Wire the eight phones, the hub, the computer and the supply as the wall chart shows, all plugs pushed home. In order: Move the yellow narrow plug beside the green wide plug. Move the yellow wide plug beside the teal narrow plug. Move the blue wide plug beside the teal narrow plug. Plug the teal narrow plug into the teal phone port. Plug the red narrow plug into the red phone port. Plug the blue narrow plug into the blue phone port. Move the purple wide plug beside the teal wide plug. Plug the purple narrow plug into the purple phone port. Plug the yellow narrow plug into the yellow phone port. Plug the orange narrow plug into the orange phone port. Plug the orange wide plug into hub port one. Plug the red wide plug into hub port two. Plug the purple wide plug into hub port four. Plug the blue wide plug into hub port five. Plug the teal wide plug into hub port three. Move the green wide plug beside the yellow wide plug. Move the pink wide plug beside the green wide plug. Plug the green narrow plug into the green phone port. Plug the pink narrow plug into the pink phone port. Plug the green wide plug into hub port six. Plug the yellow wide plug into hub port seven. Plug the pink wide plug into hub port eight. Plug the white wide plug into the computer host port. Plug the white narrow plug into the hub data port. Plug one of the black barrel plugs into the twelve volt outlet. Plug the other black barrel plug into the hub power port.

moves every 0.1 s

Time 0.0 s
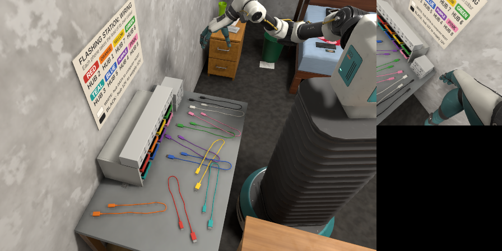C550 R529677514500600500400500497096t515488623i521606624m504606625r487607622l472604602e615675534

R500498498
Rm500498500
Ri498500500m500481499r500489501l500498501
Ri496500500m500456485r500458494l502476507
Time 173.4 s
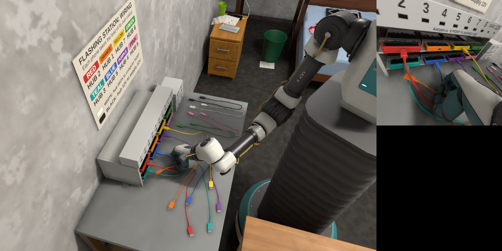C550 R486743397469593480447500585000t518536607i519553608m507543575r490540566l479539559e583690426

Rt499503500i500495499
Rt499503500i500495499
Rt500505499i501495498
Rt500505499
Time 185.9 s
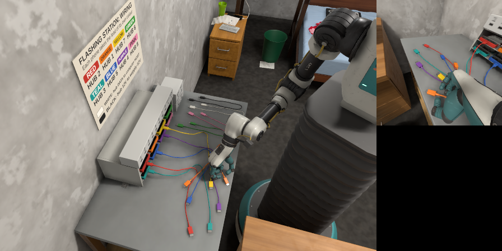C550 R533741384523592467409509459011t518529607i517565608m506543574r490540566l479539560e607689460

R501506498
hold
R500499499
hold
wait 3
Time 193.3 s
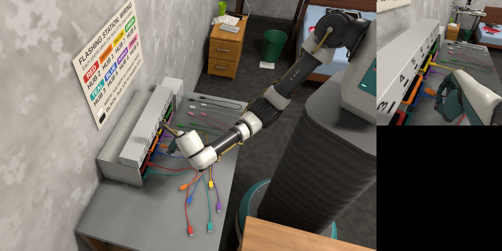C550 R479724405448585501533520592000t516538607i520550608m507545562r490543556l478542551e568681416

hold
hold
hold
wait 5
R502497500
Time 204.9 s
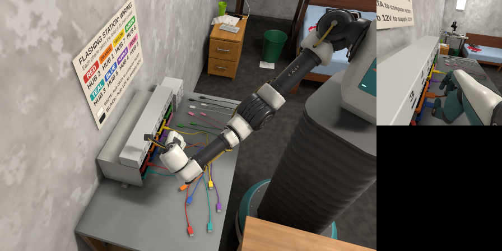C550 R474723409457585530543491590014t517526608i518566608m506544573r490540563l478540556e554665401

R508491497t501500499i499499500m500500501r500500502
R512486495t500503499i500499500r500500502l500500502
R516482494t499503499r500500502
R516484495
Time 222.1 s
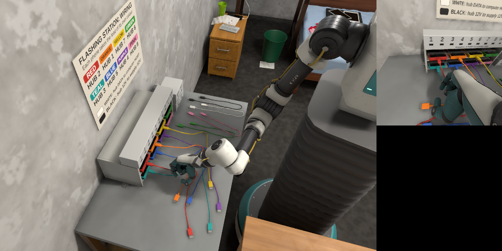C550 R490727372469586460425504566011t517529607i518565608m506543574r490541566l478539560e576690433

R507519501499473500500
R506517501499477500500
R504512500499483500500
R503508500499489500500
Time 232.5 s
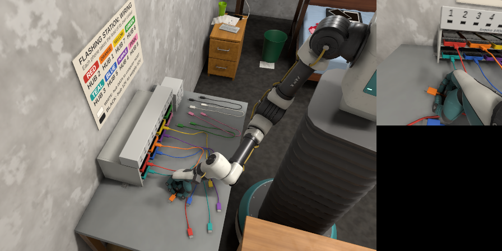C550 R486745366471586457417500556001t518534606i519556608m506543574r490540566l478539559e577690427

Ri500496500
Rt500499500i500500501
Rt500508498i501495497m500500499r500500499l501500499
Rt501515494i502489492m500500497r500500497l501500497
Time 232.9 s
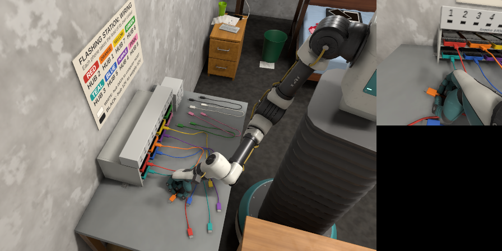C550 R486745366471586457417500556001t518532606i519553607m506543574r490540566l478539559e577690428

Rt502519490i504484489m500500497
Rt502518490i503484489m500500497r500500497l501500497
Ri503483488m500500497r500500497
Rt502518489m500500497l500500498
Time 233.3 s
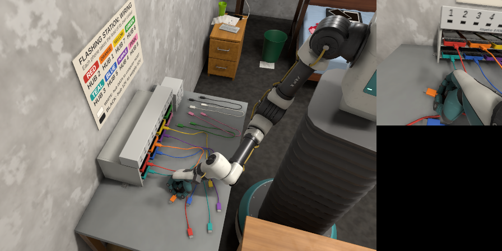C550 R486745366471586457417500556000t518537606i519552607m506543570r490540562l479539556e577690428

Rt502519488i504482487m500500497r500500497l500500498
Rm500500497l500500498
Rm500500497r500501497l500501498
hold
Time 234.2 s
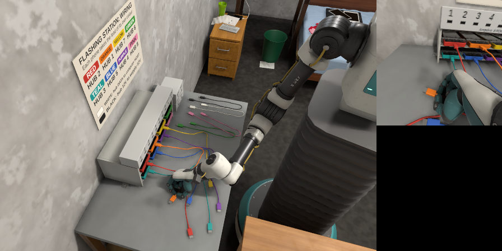C550 R486744366471586457417500556000t518537606i519552608m506545563r490541557l478541551e577690428

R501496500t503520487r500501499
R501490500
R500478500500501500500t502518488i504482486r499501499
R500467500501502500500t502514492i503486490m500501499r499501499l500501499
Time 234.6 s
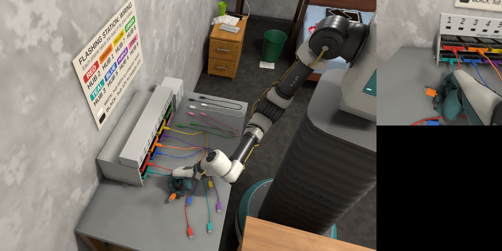C550 R486739366471586458418501557000t518537606i519552608m506545563r490542556l478542551e577690429

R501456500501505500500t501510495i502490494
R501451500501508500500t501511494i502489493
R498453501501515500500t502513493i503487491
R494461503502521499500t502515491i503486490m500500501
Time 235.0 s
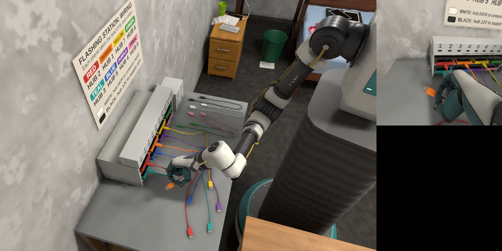C550 R485720367465586464428500570000t518537607i519551608m506546562r489543555l478542550e574689428

R492472503502525499500t502517489i503484488
R491483504503527499500t503519488i504483487
R491489504503528499500t503520486i504481485
R491489505502528499500
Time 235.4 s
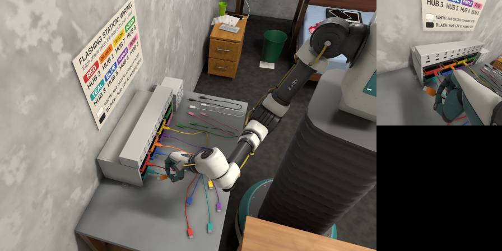C550 R481714369457588480456498590000t518537607i519551608m506546563r489543555l478542550e568686413

R492489505502528498500
R491490505502528498500t502517489i503485488
R491490505501528498500
R491489506501527498500t502516490
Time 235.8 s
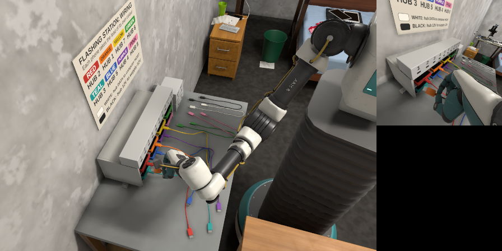C550 R476710373455589502500497600000t518537607i519551609m506546563r489543555l478542550e560678398

R492489505501524498500t501512493i502489492m500500499r500501500
R494490505501521498500t501510494i502490493
R496493504500516499500
R497494503500511499500
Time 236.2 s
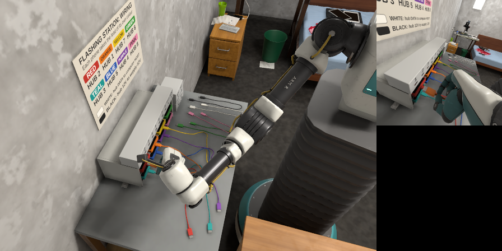C550 R473708375460590515527496596000t517537607i519551609m506546562r490544555l478542550e552668389

hold
hold
hold
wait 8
R502497501
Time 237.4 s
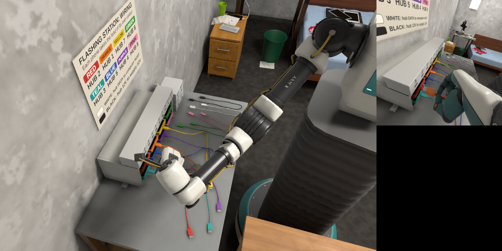C550 R473707375461591516530496595000t517537607i519551609m506546562r490544555l478542550e550665387

R502497502
hold
R502498501
hold
R501498500
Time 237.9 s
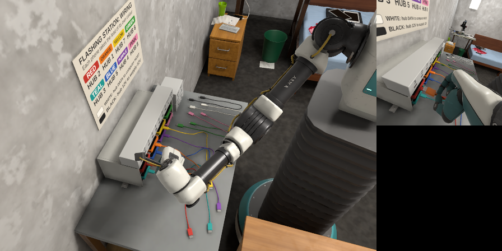C550 R473707375461591516530496595000t517537607i519551609m506546562r490544555l478542550e551666388

R497498502500499499500
R493498505500497498500
R491498507500496497500
R491498507500496497500
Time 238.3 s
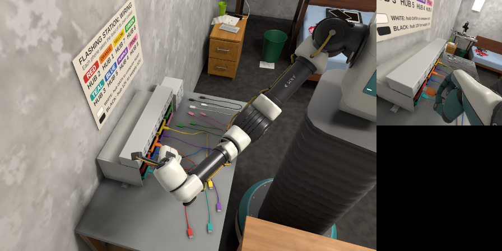C550 R470707377463592515526495596000t517537607i519551609m506546562r490544555l478542550e549665388

R492498505500498498500
R495498503
R496498501
R496498501
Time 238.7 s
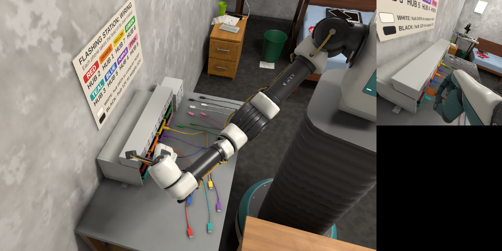C550 R468707378465592514524494597000t517537607i519551609m506546562r490544555l478542550e547662387

R497497502t501511493i502489492m500500501
Rt502513492i503488491
Rt502515490i503486489
Rt503517489i504484488
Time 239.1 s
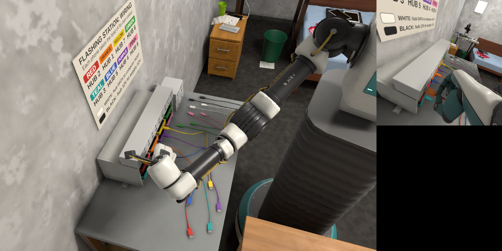C550 R467707378465592514524494597000t517537607i519551609m506546563r490544555l478542550e546661387

Rt503520487i504482485
R497497502t504521486i505481484
R495497503
R494496503
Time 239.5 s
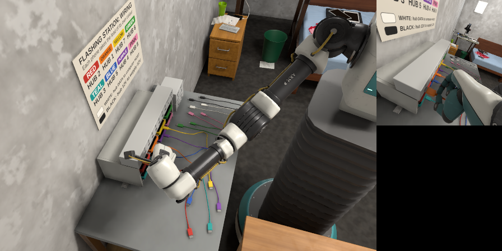C550 R466707378465592514524494597000t517537607i519551609m506546563r490544555l478542550e546661387

R493496503
hold
R495497503
hold
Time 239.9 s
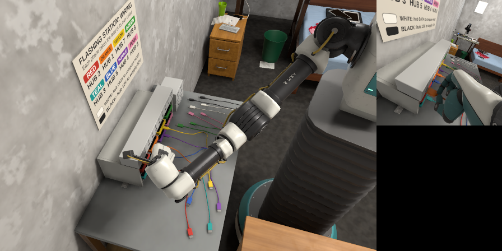C550 R465707378465592514524494597000t516537607i519551609m506546563r490544555l478542550e545659386

hold
hold
hold
R498497502
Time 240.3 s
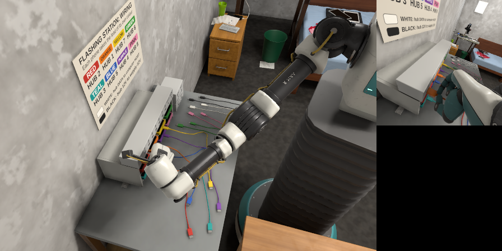C550 R465707379464592514524494597000t516537607i519551609m506546563r490544555l478542550e545659386

R497497503
R496496503
hold
R496497503
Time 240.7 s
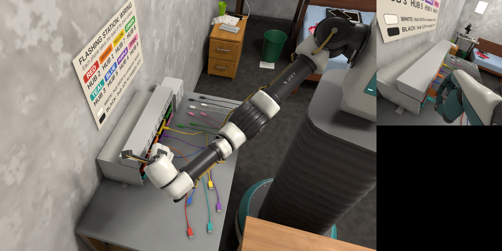C550 R465707378465592514524494597000t516537607i519551609m506546563r490544555l478542550e545659386

R496497503
hold
hold
R497497503t505516490i504485489
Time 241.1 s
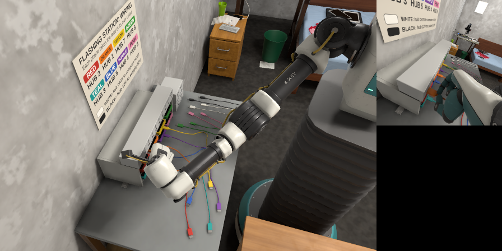C550 R465707378465593514524494597000t516537607i519551609m506546563r490544555l478542550e545658386

R499497502t501506497i501494497
R500497502t500499500i500501500
R502497502t500497500i500503500
R504498501t500494500i499506500
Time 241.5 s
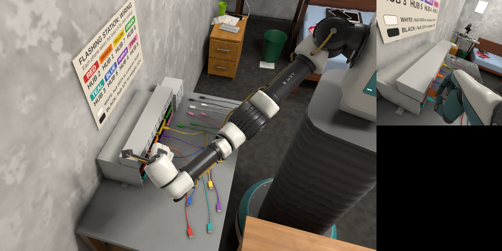C550 R465707379464592514524495597000t515535607i519553608m506546563r490544555l478542550e545659386

R506497500t501489500i498516500m500498504r500498504l500500503
R508493498t501490500i498513499m500497505r500499503l500498503
R509489498500498500500t501498499i499507499m500498507r500498506l501498504
R511486497500492500500t501502500i500501500m500500506r500499503l501498505
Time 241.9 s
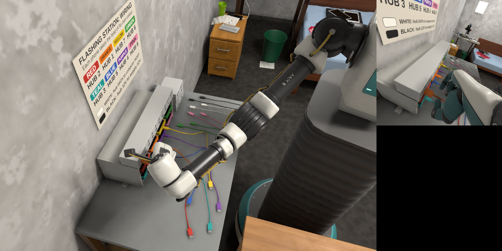C550 R467704378464592513522495597013t516527606i517566608m506543569r490541561l478540554e547662388

R514485496500485500500t501503500i500499500m500501506
R515484494500480500500r500500502l501499504
R513484491500477501500i500499500
R508483484500475502500r500500502
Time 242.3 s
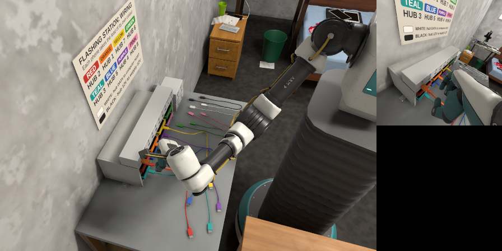C550 R472698374461592502492495600011t517529607i517565608m506544574r490541563l479539559e553672396

R503482477499473502500r500500502
R500482473499472502500r500500502
R500482473498472503500
R500482473498472503500r500499501
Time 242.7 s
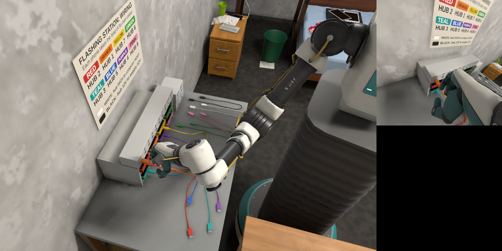C550 R472691362461591484453495588011t517529607i517565608m506544574r490541565l479539559e557677399

R500482474498472502500
R500483476498474502500
R500485479497478501500
R500488484498484501500
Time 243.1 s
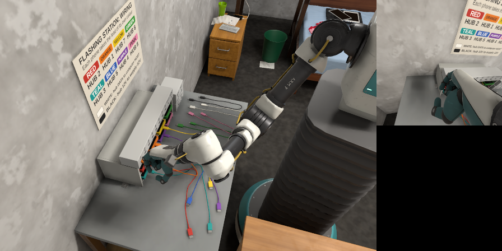C550 R472686352467590470428496569011t517529607i517565608m506544574r490540566l479539559e557678402

R500491490498489501500
R501495495499494501500
hold
R502498500
hold
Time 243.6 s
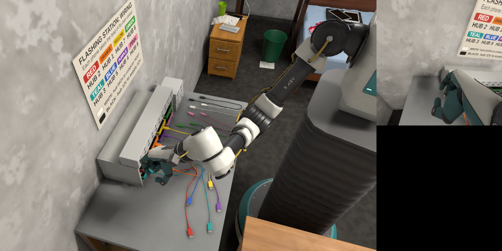C550 R471684349469589466421496561011t517529607i517565608m506544574r490540566l479539559e557678403

B500500499
B500500490
B500501475
B500501466
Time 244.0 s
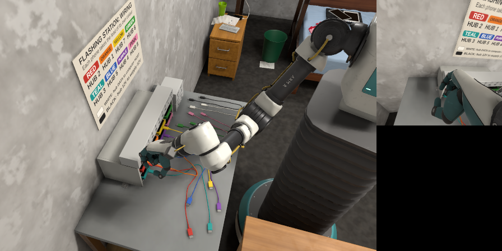C550 R469684358468589467424496565011t517529607i517565608m506544574r490540566l479539559e557678406

B500501470
B500500483
hold
hold
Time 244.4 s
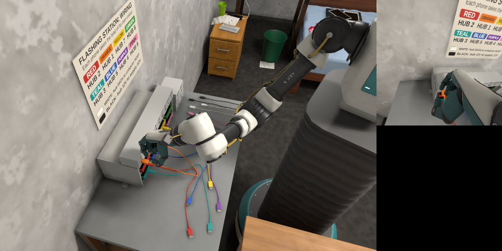C550 R468684366466589469427496568011t517529607i517565608m506544574r490540566l479539559e557678411

hold
hold
hold
hold
R505504498500496500500
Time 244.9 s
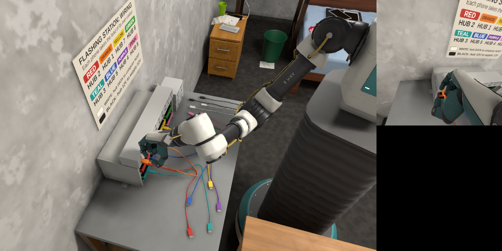C550 R468684365466589469427496568011t517529607i517565608m506544574r490540566l479539559e557678411

R509512494499492500500
R515523489499487500500
R519530486498482501500
R522535484498480501500
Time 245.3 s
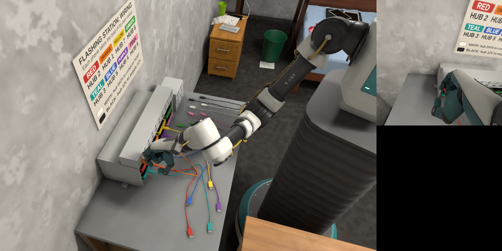C550 R473693361472588462416497554011t517529607i517565608m506544574r490540566l479539559e563682416

R523535484498479501500
R522535483497479500500
R522536483497478500500
R522536483498478500500
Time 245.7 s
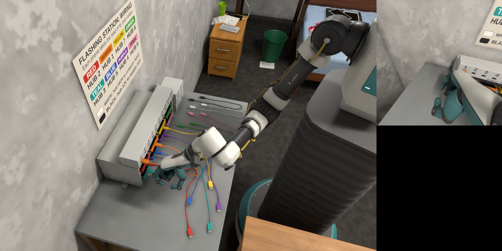C550 R481707354483587454405498530011t517529607i517565608m506544574r490540566l479539559e571687423

R522536483498478500500
R522536483498479499500
R521535484498479499500
R519531485498481499500
